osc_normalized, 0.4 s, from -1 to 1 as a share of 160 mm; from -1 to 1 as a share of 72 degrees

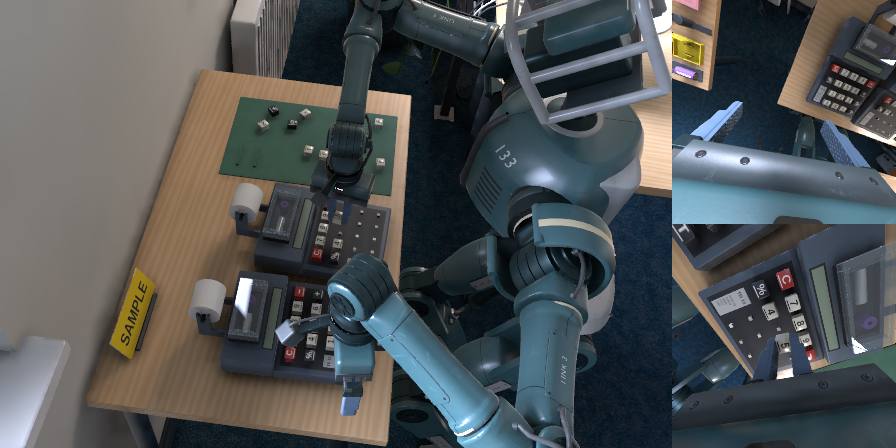R 372 -15 876, 0 0 -100, 98 -19 0, 17. L 328 401 1066, 0 0 -100, 15 -99 0, 110. Base. Camera 353 848 1963, 2 -61 -79, -99 -11 7

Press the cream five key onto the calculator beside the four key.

[-0.029, 0.035, -0.073, -0.002, -0.001, 0.085, 0.83, 0.000, 0.000, 0.000, 0.000, 0.000, 0.000, -1.00, 0.000, 0.000, 0.000]
